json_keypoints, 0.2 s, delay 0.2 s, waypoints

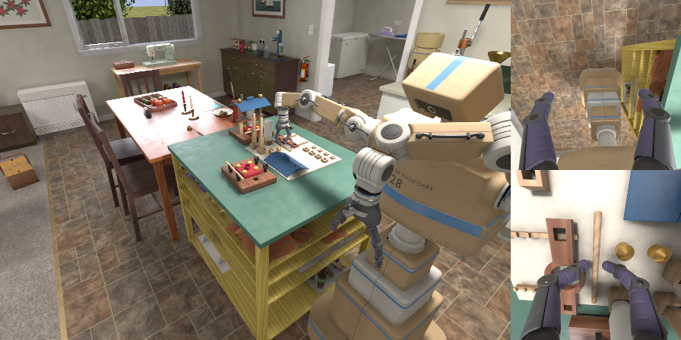R -6 -813 38, -4 -1 -100, 100 1 -4, 19, tips 0 -18 146, 0 17 147. L 408 42 216, 0 0 -100, 0 -100 0, 126, tips 0 75 146, 0 -74 147. Base. Camera 892 342 768, -44 -72 -53, -85 53 -2
{"right": {"points": [-1.2, -812.3, 157.5, -25.7, -813.7, 38.5, 13.3, -813.2, 36.8], "thumb": [0.0, -18.5, 145.8], "index": [0.0, 17.1, 146.7]}, "left": {"points": [408.2, 41.4, 336.1, 408.0, -31.4, 215.9, 408.0, 114.7, 216.3], "thumb": [0.0, 74.6, 146.0], "index": [0.0, -74.0, 146.6]}, "base": [0.0, 0.0, 0.000]}

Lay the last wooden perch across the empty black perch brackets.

{"right": {"points": [-2.3, -809.8, 153.6, -25.7, -812.9, 34.4, 13.7, -812.4, 33.1], "thumb": [0.0, -18.6, 145.8], "index": [0.0, 17.6, 146.1]}, "left": {"points": [407.9, 41.9, 336.0, 407.9, -31.0, 215.9, 407.9, 115.1, 216.0]}, "base": [0.0, -0.1, 0.000]}
